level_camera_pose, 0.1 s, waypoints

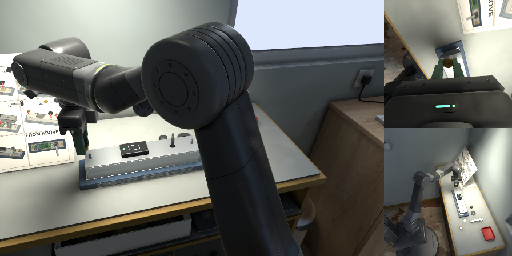R -234 471 564, 0 100 0, -7 0 100, 22. Base. Camera 587, 4 58 82, 100 -7 0
R442618391500600500493500600022 B500500500

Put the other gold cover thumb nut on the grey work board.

R430633382500600500472500596000
